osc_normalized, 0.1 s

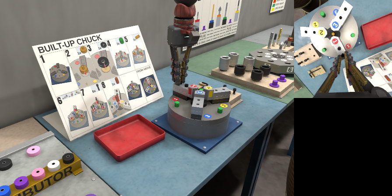R 545 246 150, 0 1 -100, 20 98 0, 12. Camera -93 780 507, 75 -47 -47, -53 -85 1

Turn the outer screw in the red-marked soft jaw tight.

[-0.008, -0.006, 0.000, -0.006, -0.002, -0.355, 0.86]
